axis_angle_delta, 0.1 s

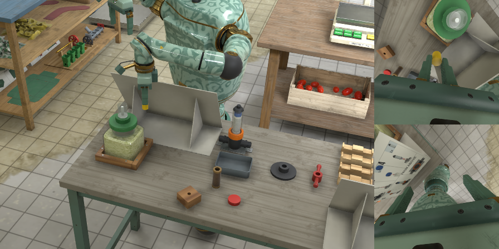R 400 -98 1173, 0 0 -100, 0 -100 0, 110. L 532 243 1059, 0 0 -100, -56 -83 0, 21. Base. Camera 1358 1440 2009, -53 -61 -59, -77 63 3

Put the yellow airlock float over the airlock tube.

right position: 0.0 0.0 0.0
left position: 1.9 -3.0 2.3; rotation: -0.15 -0.99 -0.07 0.2; gripper: 0.0
base: 0.0 0.0 0.0
